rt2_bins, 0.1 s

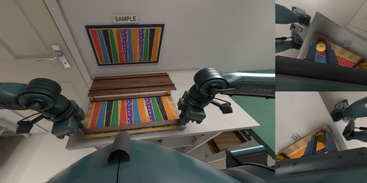R 279 -235 47, 0 0 -100, -94 35 0, 26. L 292 194 47, 0 0 -100, 97 24 0, 25. Base. Head -8 45. Camera 110 -11 416, 70 -10 -71, -14 -99 0

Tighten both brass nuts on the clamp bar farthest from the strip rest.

0 128 128 128 128 128 82 225 128 128 128 128 128 82 225 128 128 128 128 128
